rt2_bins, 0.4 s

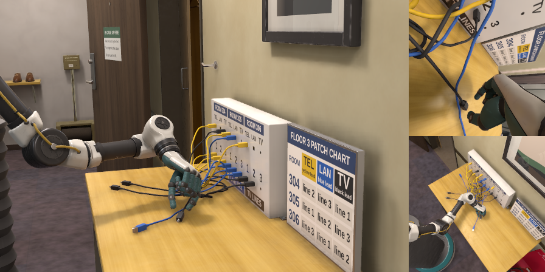R 424 -488 43, -48 -22 -85, 42 -91 0, 16, tips 15 25 125, 15 69 125, 7 44 74, -10 41 66, -22 39 60. Base. Camera -504 -1539 496, 68 71 -19, 72 -70 -2

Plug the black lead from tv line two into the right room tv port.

0 126 129 116 140 99 145 212 128 128 128 128 128 128 128 128 128 128 128 128 128 128 128 128 128 128
